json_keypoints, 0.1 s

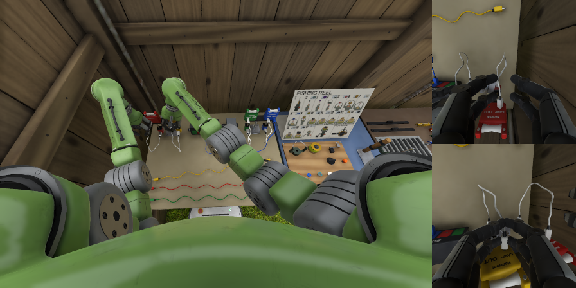R 527 221 165, -5 31 -95, -1 95 31, 0, tips 19 -2 145, 18 6 147, -18 11 146, -18 -10 146. L 481 344 205, 2 -1 -100, 1 100 -1, 22, tips 18 19 147, 18 -19 146, -18 -19 147, -18 19 147. Base. Camera 92 0 813, 45 -2 -89, -4 -100 0
{"right": {"points": [533.5, 183.6, 279.2, 527.4, 211.8, 162.3, 527.3, 230.7, 168.6], "thumb": [18.8, -2.1, 145.0], "index": [18.4, 5.9, 147.1], "middle": [-18.4, 11.3, 145.6], "ring": [-18.4, -10.2, 145.7]}, "left": {"points": [479.2, 345.0, 324.8, 481.3, 365.2, 204.7, 480.8, 323.4, 204.9], "thumb": [18.3, 18.7, 146.8], "index": [18.4, -19.1, 146.4], "middle": [-18.4, -19.5, 146.6], "ring": [-18.4, 19.1, 146.9]}, "base": [0.0, 0.0, 0.000]}

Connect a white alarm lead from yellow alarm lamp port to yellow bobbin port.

{"right": {"points": [544.0, 182.1, 283.4, 539.1, 210.3, 166.4, 538.9, 229.3, 172.7], "thumb": [18.5, 34.4, 114.5], "index": [18.4, -46.1, 94.4], "middle": [-18.4, -39.0, 99.8], "ring": [-18.4, 40.4, 99.3]}, "left": {"points": [480.2, 345.0, 324.3, 482.0, 365.1, 204.1, 481.5, 323.4, 204.4], "thumb": [18.5, 18.3, 147.0], "index": [18.4, -19.4, 146.2], "middle": [-18.4, -19.8, 146.7], "ring": [-18.4, 18.4, 147.2]}, "base": [0.2, 0.0, -0.001]}
